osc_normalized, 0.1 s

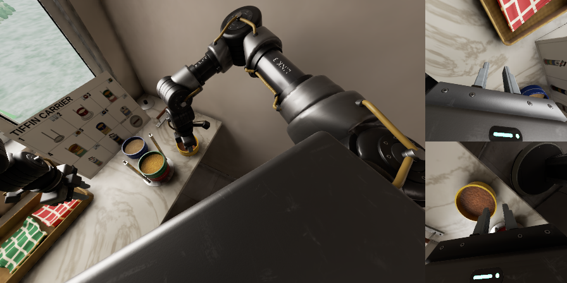R 446 -103 95, 0 0 -100, -100 8 0, 28. L 450 310 113, 0 0 -100, 98 -20 0, 30. Base. Camera 111 -34 647, 47 -27 -84, -50 -87 0

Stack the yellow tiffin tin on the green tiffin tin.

[0.000, -0.007, -0.073, 0.000, 0.000, 0.000, 0.49, 0.000, 0.000, 0.000, 0.000, 0.000, 0.000, 0.45, 0.000, 0.000, 0.000]
